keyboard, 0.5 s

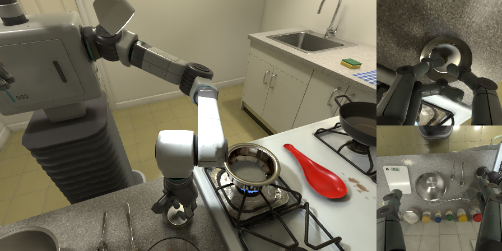R -357 118 250, 0 100 0, 94 0 33, 126, tips 0 -75 146, 12 74 147, -12 74 147. L -37 514 270, 0 100 0, -75 0 66, 0, tips 0 21 141, 12 1 141, -12 22 98. Camera 535, -3 63 78, 100 4 0

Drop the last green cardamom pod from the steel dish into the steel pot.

L> f11
